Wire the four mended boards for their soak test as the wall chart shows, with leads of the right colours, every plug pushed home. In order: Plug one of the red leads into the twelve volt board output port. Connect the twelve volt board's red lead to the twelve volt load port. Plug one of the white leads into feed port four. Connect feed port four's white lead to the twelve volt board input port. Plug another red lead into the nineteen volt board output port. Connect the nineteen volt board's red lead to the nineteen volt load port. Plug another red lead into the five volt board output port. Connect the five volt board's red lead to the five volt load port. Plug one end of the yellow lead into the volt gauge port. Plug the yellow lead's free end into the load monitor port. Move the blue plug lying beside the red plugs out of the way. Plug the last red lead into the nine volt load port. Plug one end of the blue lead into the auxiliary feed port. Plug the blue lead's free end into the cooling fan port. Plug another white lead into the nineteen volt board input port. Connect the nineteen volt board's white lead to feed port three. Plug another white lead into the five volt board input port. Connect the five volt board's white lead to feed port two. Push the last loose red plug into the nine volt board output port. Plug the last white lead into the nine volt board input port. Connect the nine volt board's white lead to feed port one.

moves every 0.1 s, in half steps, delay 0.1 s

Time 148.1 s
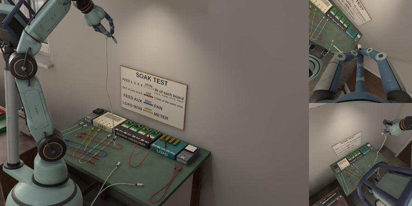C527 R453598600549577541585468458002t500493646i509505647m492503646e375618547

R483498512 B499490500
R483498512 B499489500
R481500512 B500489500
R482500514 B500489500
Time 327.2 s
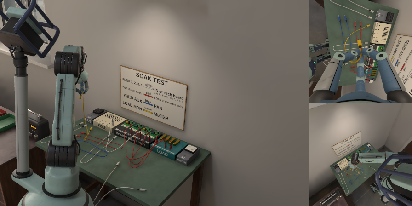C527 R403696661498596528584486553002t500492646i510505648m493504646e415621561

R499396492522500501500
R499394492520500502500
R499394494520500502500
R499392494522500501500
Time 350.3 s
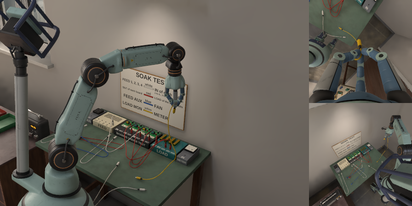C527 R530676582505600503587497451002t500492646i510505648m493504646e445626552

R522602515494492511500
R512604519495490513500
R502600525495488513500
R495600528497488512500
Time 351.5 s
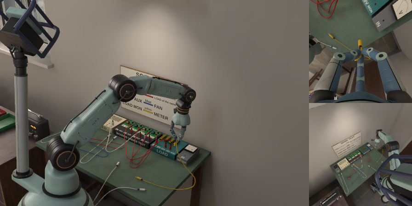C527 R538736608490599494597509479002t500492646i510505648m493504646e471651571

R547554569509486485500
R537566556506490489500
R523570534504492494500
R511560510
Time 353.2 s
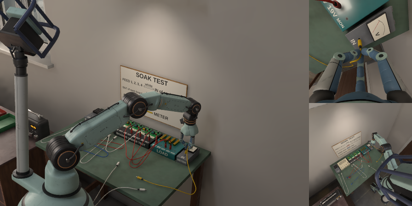C527 R554759623500600500600500492002t500492646i510505648m493504646e482675580

R500504500
R499510498
R499510498
R499508498
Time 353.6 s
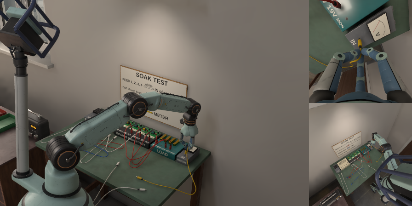C527 R554760623500600500600500492002t500492646i510505648m493504646e482675580

R500504500
hold
R497500497
R496502495
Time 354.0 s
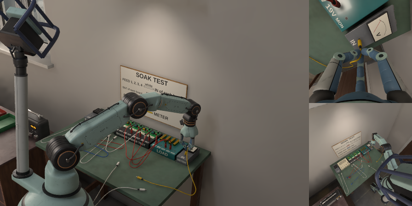C527 R554761623500600500600500491002t500492646i510505647m493504646e482675580

R497506497
R496512502
R498516505
R497520508
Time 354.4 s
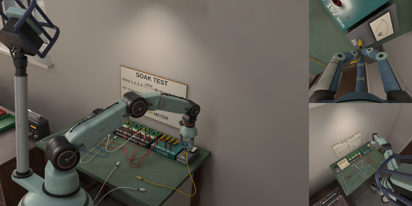C527 R553762622500600500600500491002t500492646i509505647m493504646e482674580

hold
R497512503
R495510509
R493510514
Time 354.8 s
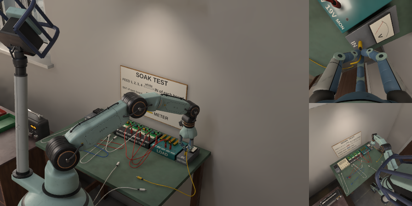C527 R552763623500600500600500491001t500493646i508506646m493505646e482675580

R492508517
R492508517
R494508511
hold
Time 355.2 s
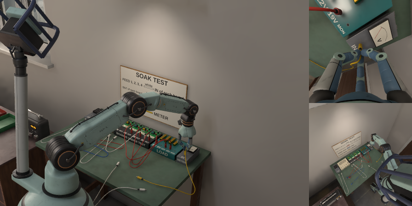C527 R551763626500600500600500491000t500493646i507506646m493505646e481676582

hold
hold
R500510500
R498516501
R498518501
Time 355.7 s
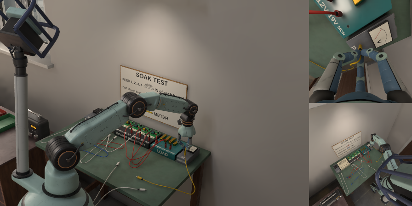C527 R551763627500600500600500491001t500493646i508505646m493504646e481676582

hold
R497518499
R497520499
R500518500
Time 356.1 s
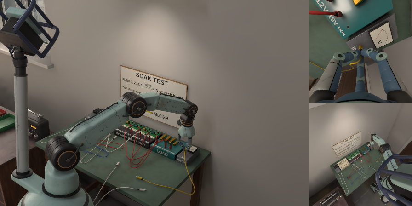C527 R550764627500600500600500491000t500494645i508505646m493504646e481676582

R500518500t500501501i496496499
R500518500i494494498
R500520500i493492497
Rt500500501
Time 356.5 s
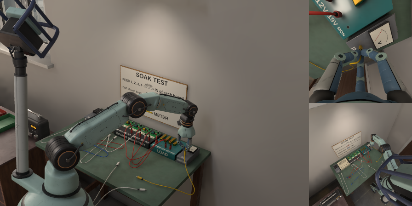C527 R551764627501600500600500492000t500494646i507505646m492504646e481676582

R499522498i492491496
Ri492490496
hold
hold
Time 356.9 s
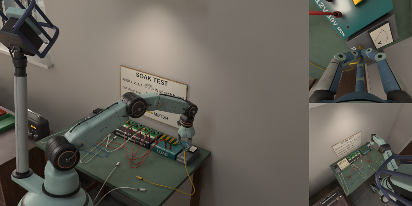C527 R550764627501600500600499492000t500493646i507504647m492504647e481676582

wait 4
R499524498
hold
Rt500501499i498499498
Rt500502498i496499497
hold
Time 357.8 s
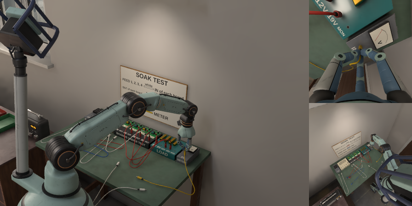C527 R550765627500600501600500492000t500493646i508504646m492504646e481676582

R500522500t500502499i493497496
Ri492495495
Rt500502501i491493496
R501522497t500501502i493493498
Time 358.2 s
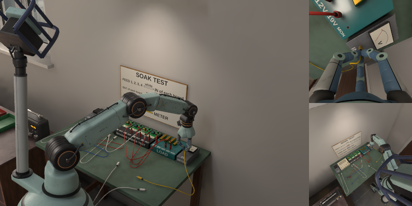C527 R550765627500600500600500492000t500494644i507505645m492505646e481676582

hold
hold
hold
hold
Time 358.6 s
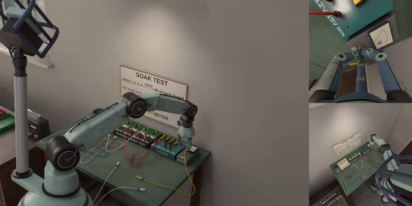C527 R551765627501600501600499492000t500494646i507506646m492505647e481676582

hold
R499526498
R499528498
Rt500499500i498497499
Ri496495498
Rt500498500i494493497
R499528498i492491496
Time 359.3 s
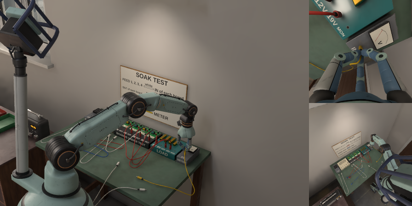C527 R550765627501600501600499492001t500494645i508506646m492505647e481676582

Ri492491496
Rt500501501
Rt500504501
hold
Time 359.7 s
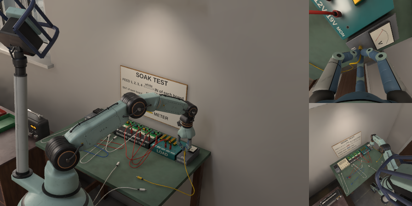C527 R551766627501600501600499491002t500492646i508505646m492504646e481676582

R500524500
Rt500502498i498498499
Rt500504496i496498498
Rt500506494i494496497
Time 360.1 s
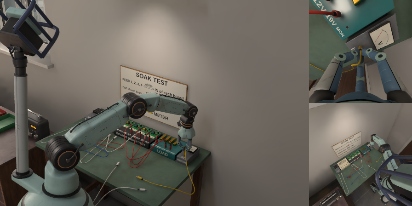C527 R551766627501600501600499492001t500492647i508504646m493504646e481677582

R499512498t500508493i492495496
R499500498t500510493i491494497
R497490499t500512495i492494498
R498482501t500512497
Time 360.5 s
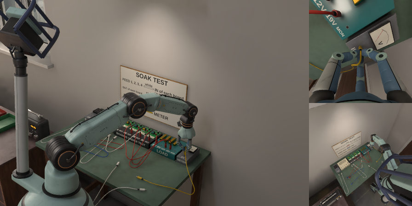C527 R551766627500600500600500492000t500493644i507505646m493504646e481676582

R498484501
R500492500t500498501i499496497
Ri502496498
Rt500498500i503495498
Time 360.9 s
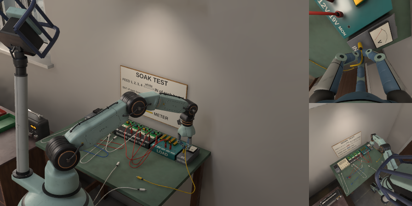C527 R550763627500600500600500492000t500496645i507506648m492506647e480675582

Ri499498498
Ri497500499
Ri497501499
hold
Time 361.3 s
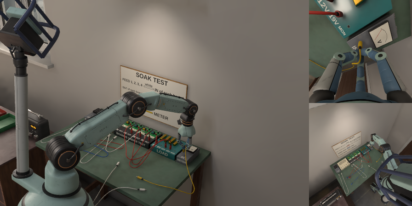C527 R550763627500600500600500491000t500493646i508503646m493505646e481675582

hold
hold
hold
hold
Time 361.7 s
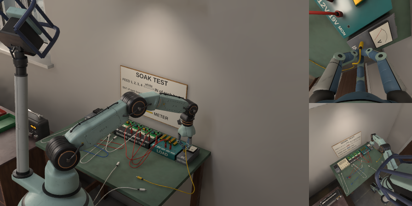C527 R551763627500600500600500491000t500493646i508504646m493505646e481675582

hold
hold
R497482493
R494468485
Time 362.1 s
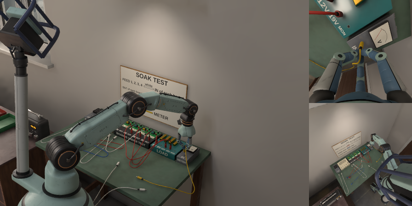C527 R551763627500600500600500491000t500493646i508504646m493505646e481675582

R497476488
R500498496
hold
R500502500
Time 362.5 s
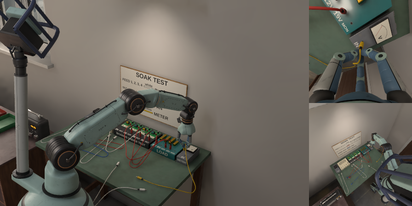C527 R550759625500600500600500491000t500493646i508504646m493505646e479671580

hold
hold
hold
hold
hold
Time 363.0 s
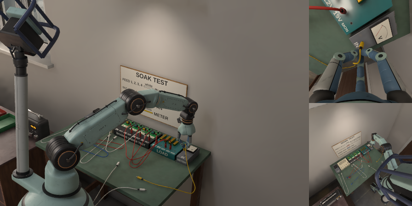C527 R550759625500600500600500491000t500493646i508504646m493505646e479671580

R501506497
R500510496
R501510497
R500508500
hold
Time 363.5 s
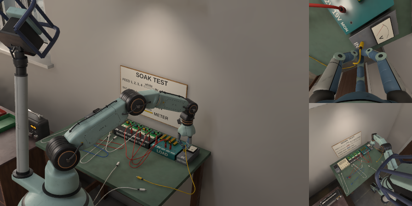C527 R550761624500600500600500491000t500493646i508504646m493505646e480672580

R499502498
R497500493
R493502488
R495506493
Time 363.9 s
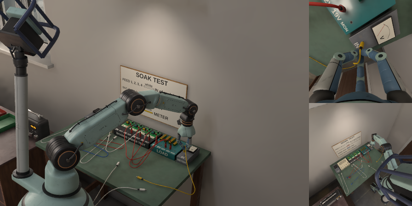C527 R550762623500600500600500491000t500493646i508504646m493505646e480671580

R498510501
R502514506
R502516506
hold
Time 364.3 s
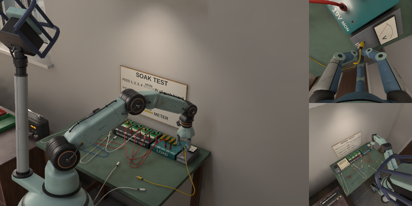C527 R549763623500600500600500491000t500493646i508504646m493505646e480671580

R501502502
R502500506
R506498513
R507498517
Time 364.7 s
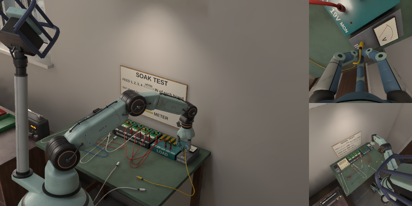C527 R550765624500600500600500491000t500493646i508504646m493505646e480673581

R506500515
hold
hold
R500500500
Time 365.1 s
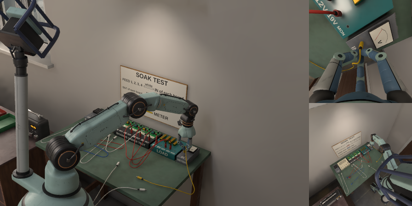C527 R551764627500600500600500492000t500493646i508504646m493505646e481676582

hold
hold
hold
R500492500
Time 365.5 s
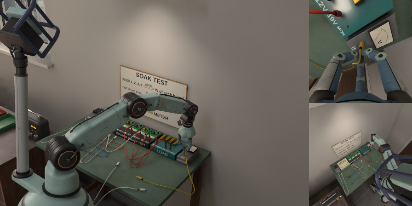C527 R551764627500600500600500492000t500493646i508504646m493505646e481676582

R500484500
R500474500
R500472500
R500482500
